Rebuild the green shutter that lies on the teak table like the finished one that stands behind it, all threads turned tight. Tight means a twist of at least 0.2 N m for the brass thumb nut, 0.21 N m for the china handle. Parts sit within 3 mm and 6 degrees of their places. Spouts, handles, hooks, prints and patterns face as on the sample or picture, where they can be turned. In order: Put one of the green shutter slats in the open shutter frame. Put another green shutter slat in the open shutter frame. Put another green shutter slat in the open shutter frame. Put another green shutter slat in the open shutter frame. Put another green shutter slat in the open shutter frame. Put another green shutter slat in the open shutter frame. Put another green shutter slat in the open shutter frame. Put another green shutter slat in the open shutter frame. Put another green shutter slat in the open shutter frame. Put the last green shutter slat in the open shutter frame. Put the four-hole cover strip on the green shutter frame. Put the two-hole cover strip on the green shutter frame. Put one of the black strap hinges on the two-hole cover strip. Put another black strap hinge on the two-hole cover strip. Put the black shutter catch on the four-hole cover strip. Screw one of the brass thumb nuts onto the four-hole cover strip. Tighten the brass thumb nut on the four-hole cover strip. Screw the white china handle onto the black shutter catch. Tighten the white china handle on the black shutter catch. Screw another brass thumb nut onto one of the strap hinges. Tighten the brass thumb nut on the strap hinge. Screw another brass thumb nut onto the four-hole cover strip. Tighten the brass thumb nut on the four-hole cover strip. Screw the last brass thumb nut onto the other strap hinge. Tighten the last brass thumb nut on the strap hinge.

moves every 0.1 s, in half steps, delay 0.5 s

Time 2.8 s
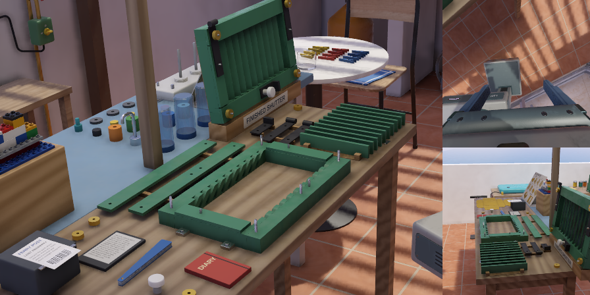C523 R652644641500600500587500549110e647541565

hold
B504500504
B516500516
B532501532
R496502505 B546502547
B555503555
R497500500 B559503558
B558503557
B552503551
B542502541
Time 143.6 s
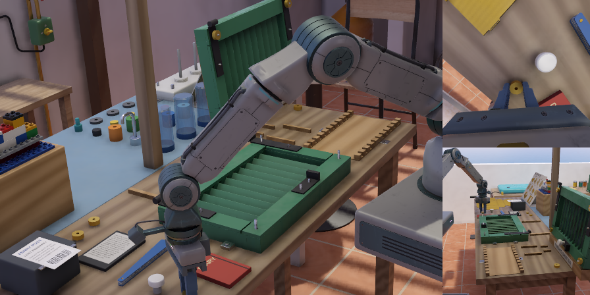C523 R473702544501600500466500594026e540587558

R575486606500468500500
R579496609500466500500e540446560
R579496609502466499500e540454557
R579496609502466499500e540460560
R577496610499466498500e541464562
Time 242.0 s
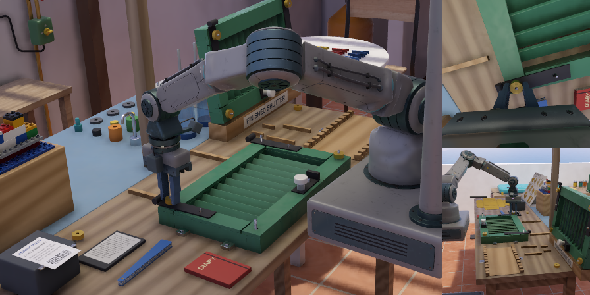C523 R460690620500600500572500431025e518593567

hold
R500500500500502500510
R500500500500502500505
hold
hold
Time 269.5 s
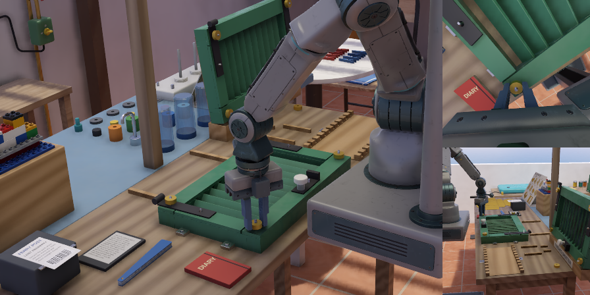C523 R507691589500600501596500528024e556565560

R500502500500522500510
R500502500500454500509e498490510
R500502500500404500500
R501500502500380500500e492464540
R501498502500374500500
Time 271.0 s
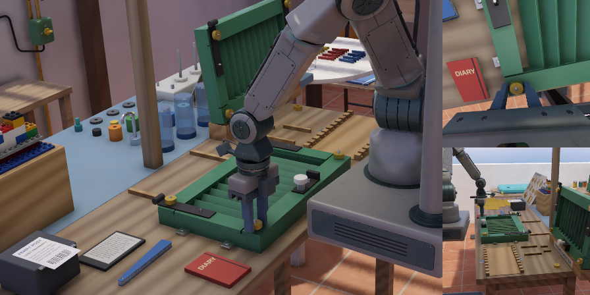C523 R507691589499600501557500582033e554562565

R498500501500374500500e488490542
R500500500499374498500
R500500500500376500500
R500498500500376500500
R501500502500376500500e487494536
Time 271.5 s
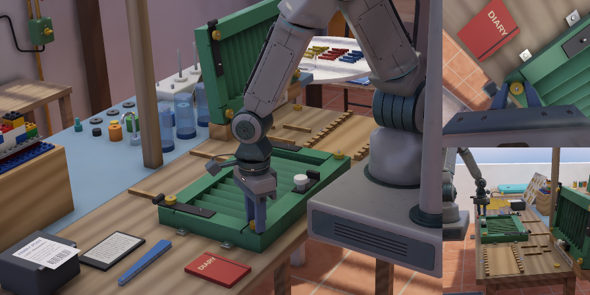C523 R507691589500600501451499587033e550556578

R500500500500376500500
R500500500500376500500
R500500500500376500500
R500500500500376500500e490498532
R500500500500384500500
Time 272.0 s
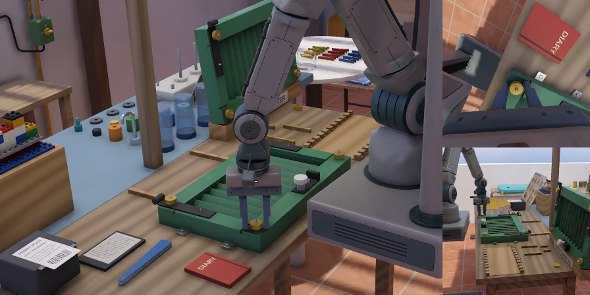C523 R507691589500600500400500493033e547554589

R500500500500424500500
hold
R502500499499496498500
hold
hold
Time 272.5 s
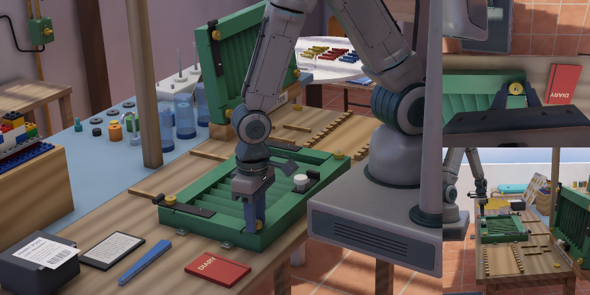C523 R507692589500600500462500407033e544553598

R499500503501550502467
R499500503501600502500e514500466
R500500500501624502500
R500500500500626500500
R500500500500626500500
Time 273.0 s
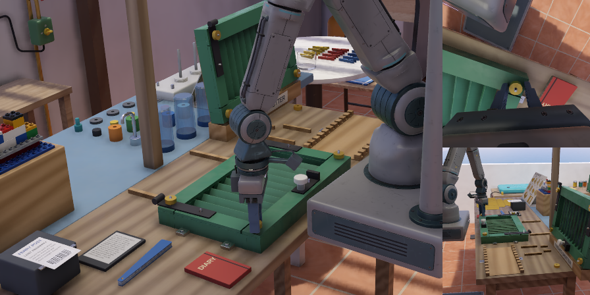C523 R507692589501600500485500401033e543553601

R500500500500624500500e513504459
R500500500500624500500
R500498500500624500500
R500498500502624499500
R500498500502624499500e513510452
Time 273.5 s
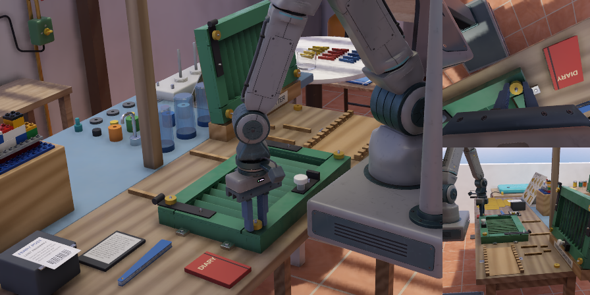C523 R507692589500600500413500451025e545554595

R500498500500626500500
R500498500501626502500e513512452
R500498500500624500500
R500498500500624500500e514518450
R500498500500624500500
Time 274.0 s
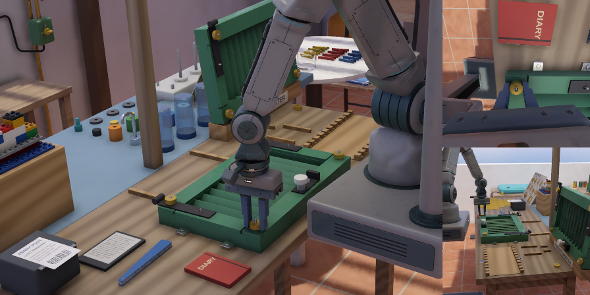C523 R507692589501600501418500557025e548555585

R500498500500624500500
R500498500502624499500e518526448
R500498500502626499500
R500498500503626501500e516534444
R500498500500624500500
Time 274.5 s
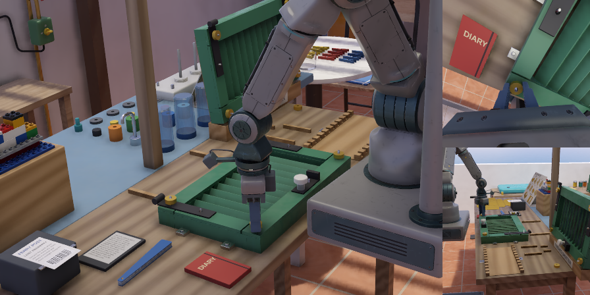C523 R507692589501600500505500600025e551559573

R500498500500624500500e516536449
R500498500500620500500
R500500500501580502500
hold
R501500502500506500500
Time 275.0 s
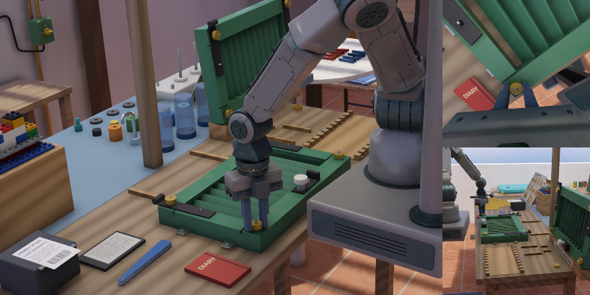C523 R507692589500600500596500529025e555565560

hold
hold
hold
hold
R501500502500540500500
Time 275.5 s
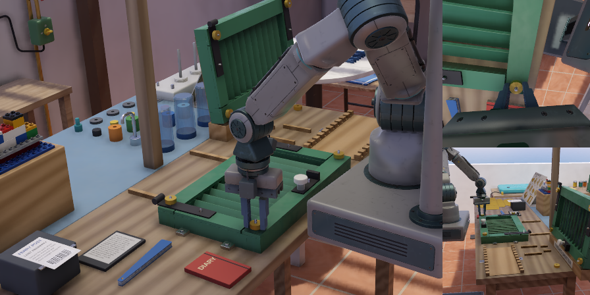C523 R507691589500600500593501463025e558572551

R501500502500582500500e507528469
R500500500500602500500
R500500500500600500500
R500500500500566500500e506524477
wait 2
R500500500500502500500
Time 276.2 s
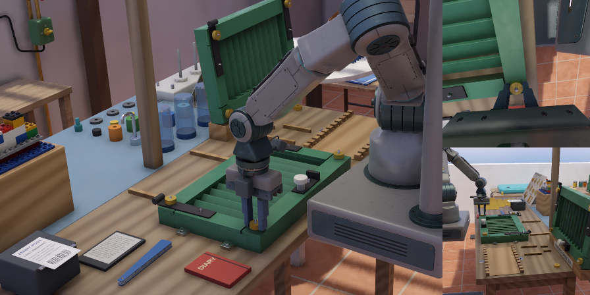C523 R507691589500600500575500433026e558574549

hold
R500500500500500500510
R500500500500500500508
hold
hold
hold
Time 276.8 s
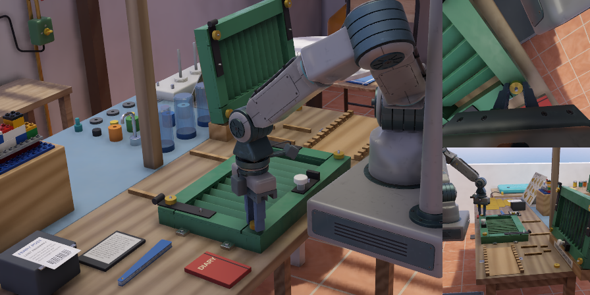C523 R507691589500600500545500410025e559579544

hold
R501480502
R503458505e521460527
R509444529500490500500e518438552
R514448561502480499508e505438561
R520468594501468497500e478450566
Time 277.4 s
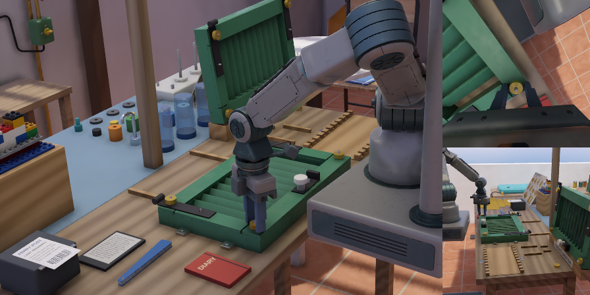C523 R507691589500600500544500410033e559579544

R524488614501460497500e455460573
R526498626501458497500e444464582
R528498626502456499500e445466588
R529500625504456498500
R528500626504456498500
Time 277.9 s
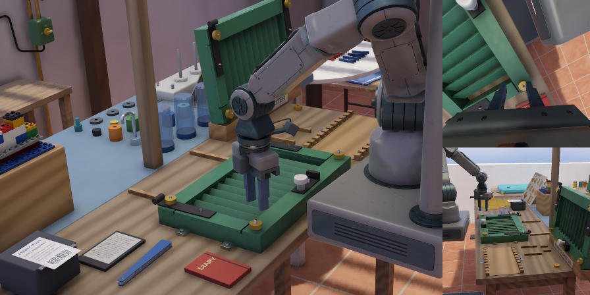C523 R508680597500600501553501415041e563568553

R529500627504456498500
R529500627502456499500
R528500626502456499500
R526500626504456498500e467500596
R526500626504456500500e471504595
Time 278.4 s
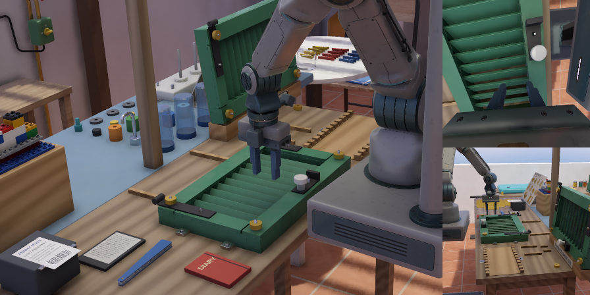C523 R515680629501600502581500441041e549559574

R526500626504456500500
R529498627502458499500
R529500627502458499500
R528500626503456501500
R528500626503456501500
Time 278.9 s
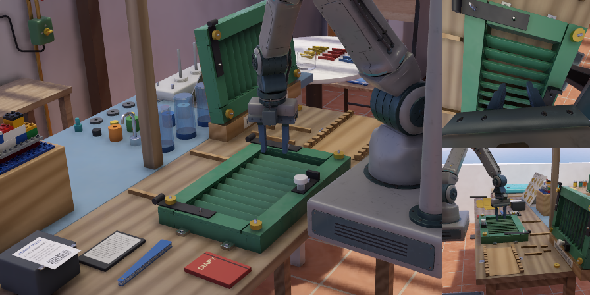C523 R522680662502600504597500477041e540555602

R528498626503456501500e499524593
R526500626503456501500e503530591
R526500626503456501500e508532593
R528500626504458503500e515532594
R528498626504458503500
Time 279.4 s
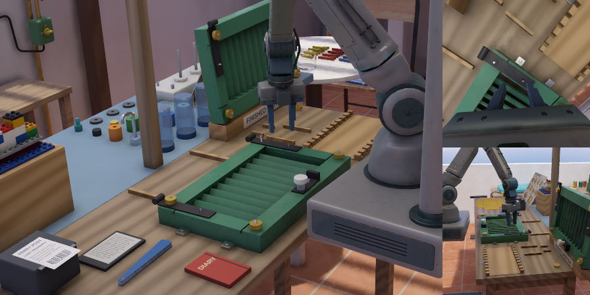C523 R529680695499600506599500516041e536558628

R527500624504456503500
R527500624503456501500
R527500624503456501500
R525500625504456503500
R525500625502458504500e539570588
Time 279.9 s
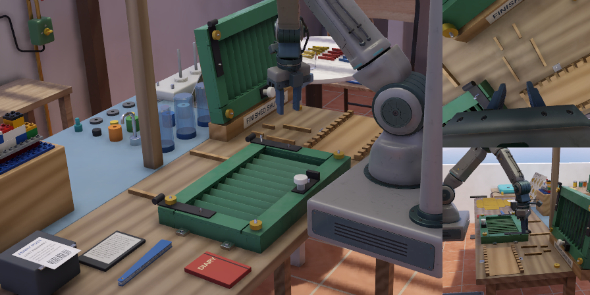C523 R535680728496600506585500552041e537566653

R527502624502458504500e542584589
R525508620504458503500
R521534604504464503500
R515558580501472502500
R506566546501484502500
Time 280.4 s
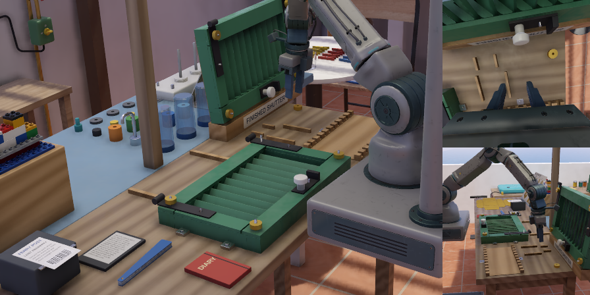C523 R542681760492600505558500582041e545578677

R501552520
R499526503
hold
hold
hold
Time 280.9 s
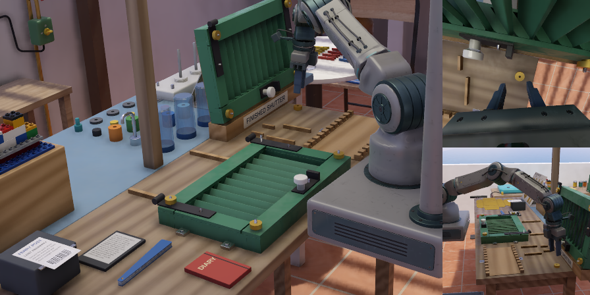C523 R547689786489599502530501596041e558604699

hold
R496518500500498500500
R494536501
R494546501
R496536502
R498522501
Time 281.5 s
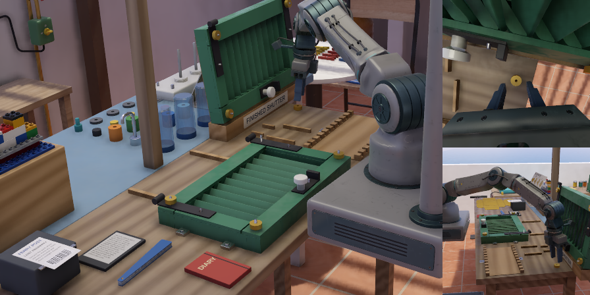C523 R548694787488599503529500596041e559610701

hold
hold
R500498500500500500460
R500500500500500500460
R502500499500500500470
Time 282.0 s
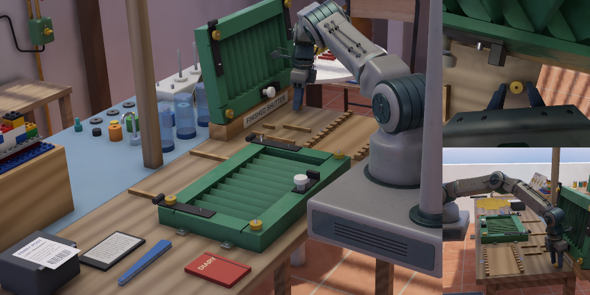C523 R546702787488599503528501596041e559614703

hold
R500500500
hold
hold
hold
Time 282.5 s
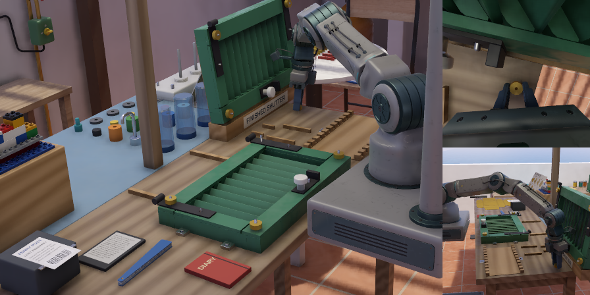C523 R546703788488599503528501596025e559615703

R502480499
R505458497
R505434493500496500500
R502428483500490500500
R486440453500468500500e481424465
R470460417500444500500e468412451
R456476394499426498500
R454482386499420498500
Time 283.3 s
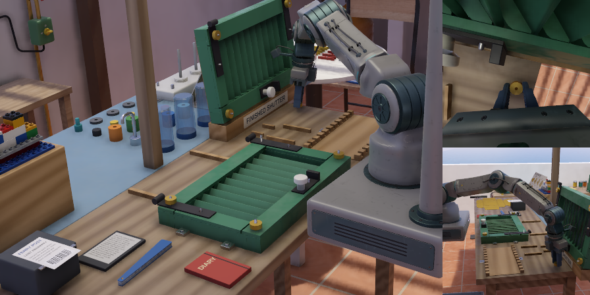C523 R547699787488599503528500596025e559612702

R454484386499420498500
R454484386500420500500
R454484386498418501500
R454486386498418501500
R454484386499420498500e492446441
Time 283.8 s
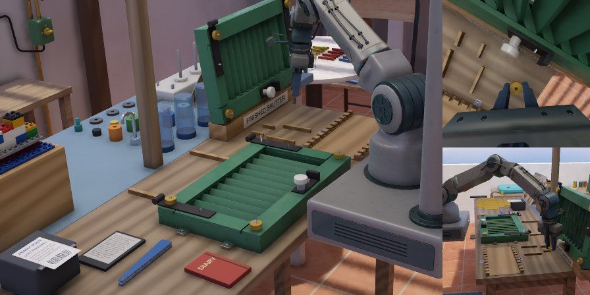C523 R542686772488599499493500600025e555593692

R454484386499420498500e489450440
R455484388500420500500e494454442
R457486392498420501500e501460445
R458486395498424501500e500464448
R460486403500430500500
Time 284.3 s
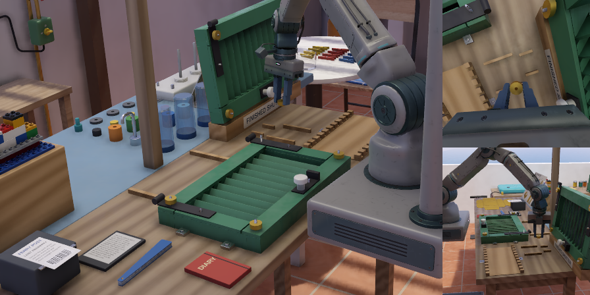C523 R530682743491599491428500569025e553574677

R470488425500446500500
R480492449499464498500
R491498475497484499500
hold
hold
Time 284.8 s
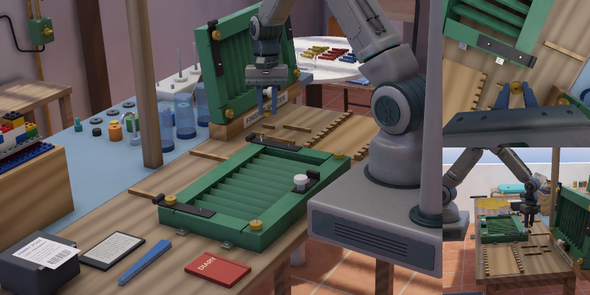C523 R519678714499599488400500505025e551562662

R501500502500500500500
R501502502
R501516502
R501534502
R500540500
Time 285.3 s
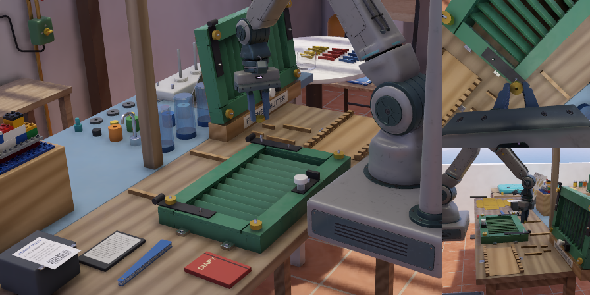C523 R515676702503599487403500476025e551559656

R502538499e501514524
R502528499
R501524502501500502500
R498522501
R500524500e499512516
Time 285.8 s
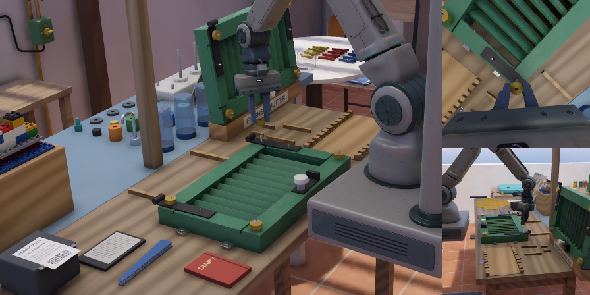C523 R515680703503599487403500476025e550560658

R500516500e502508512
hold
hold
R498502501500550500500
R498502501500600500500
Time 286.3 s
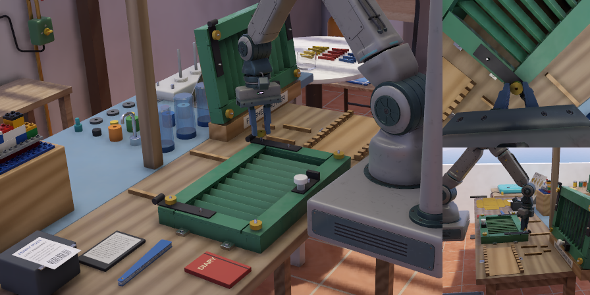C523 R515688702503599488403500476025e550563663

R498502501500624500500
R498502501500626500500
R498502501500626500500e479492468
R498502501499626498500
R498502501499628498500
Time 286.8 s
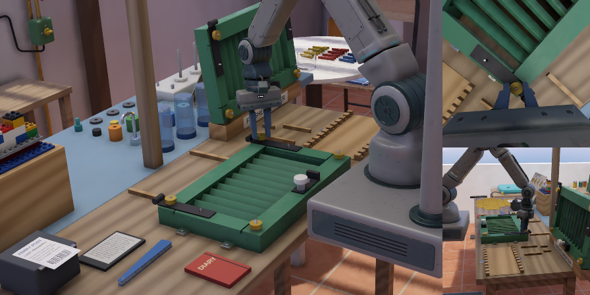C523 R515689702501599487401500488025e550564664

R498502501499628498500
R498502501500626500500
R498502501500626500500e456504451
R498500501500626500500
R500500500500626500500
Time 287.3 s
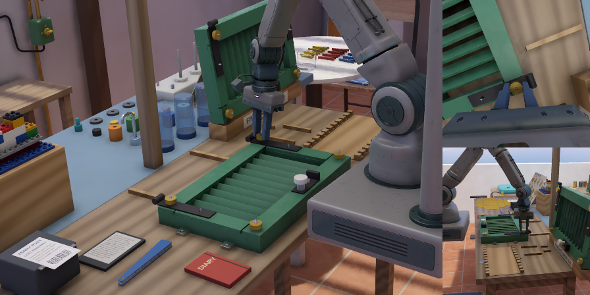C523 R515689702490599493445500583025e546562658

R500500500500626500500
R500500500500626500500e430536440
R500500500500626500500
R500500500500626500500
R500500500500624500500
